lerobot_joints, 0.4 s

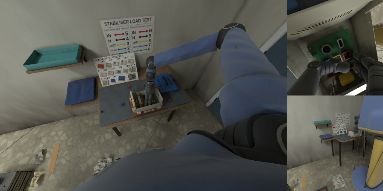R joints 92 43 -118 111 -64 1 2, 622 -229 838, -15 8 -98, -88 44 17, 23, tips 0 22 139, 15 64 179, -15 71 177. Torso joints 782. Base. Head -17 53. Camera 128 -29 1589, 58 -17 -80, -29 -96 0
{"j1.pos": 91.6, "j2.pos": 43.4, "j3.pos": -117.8, "j4.pos": 111.1, "j5.pos": -64.1, "j6.pos": 1.5, "j7.pos": 2.0, "grip.pos": 15, "thumb_x.pos": 0.0, "thumb_y.pos": 21.7, "thumb_z.pos": 138.9, "index_x.pos": 15.2, "index_y.pos": 63.9, "index_z.pos": 178.9, "middle_x.pos": -15.2, "middle_y.pos": 71.0, "middle_z.pos": 177.5, "t1.pos": 781.7, "forward.pos": 0.0, "left.pos": 0.0, "turn_left.pos": 0.0, "pan.pos": -17.1, "tilt.pos": 52.7}

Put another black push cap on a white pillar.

{"j1.pos": 91.4, "j2.pos": 43.4, "j3.pos": -117.8, "j4.pos": 111.1, "j5.pos": -64.0, "j6.pos": 1.3, "j7.pos": 2.1, "grip.pos": 15, "thumb_x.pos": 0.0, "thumb_y.pos": 21.5, "thumb_z.pos": 138.7, "index_x.pos": 15.2, "index_y.pos": 65.4, "index_z.pos": 178.8, "middle_x.pos": -15.2, "middle_y.pos": 69.7, "middle_z.pos": 177.7, "t1.pos": 781.7, "forward.pos": 0.0, "left.pos": 0.0, "turn_left.pos": 0.0, "pan.pos": -17.2, "tilt.pos": 52.7}
